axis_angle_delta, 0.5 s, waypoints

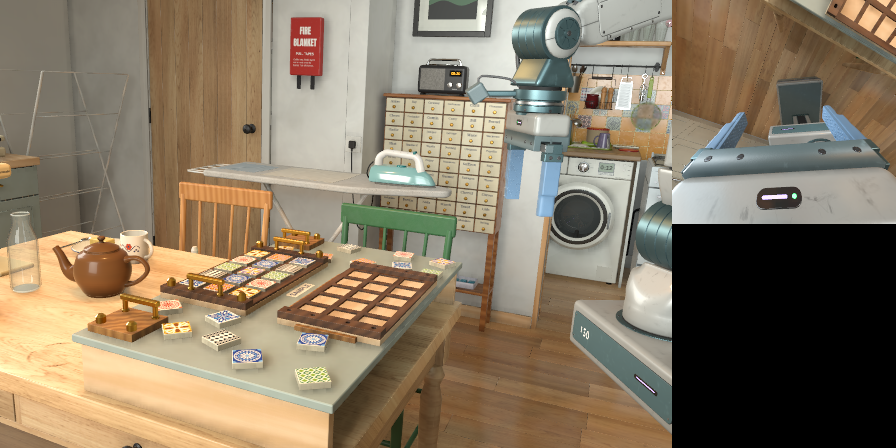R 394 130 401, 0 0 -100, 0 -100 0, 110. Base. Camera 739 952 556, -9 -97 -23, -100 8 4

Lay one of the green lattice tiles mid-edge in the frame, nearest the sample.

position: 0.0 -0.2 0.0; rotation: 0.90 -0.36 -0.26 0.1
base: 2.2 0.0 0.1
